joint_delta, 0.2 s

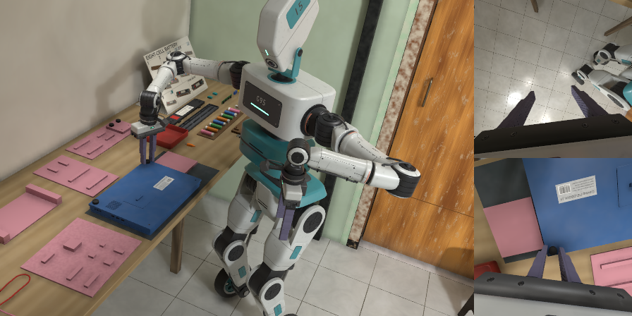R joints 71 69 -83 112 -100 82 -55, 403 -329 49, 0 1 -100, 99 15 0, 29. L joints 80 89 -70 133 -83 97 9, 304 355 175, 0 -1 -100, -57 -82 1, 94. Torso joints 366. Base. Camera 1185 1168 1094, -55 -66 -51, -81 58 12

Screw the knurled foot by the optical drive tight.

R511500486498505497224500 B500500500
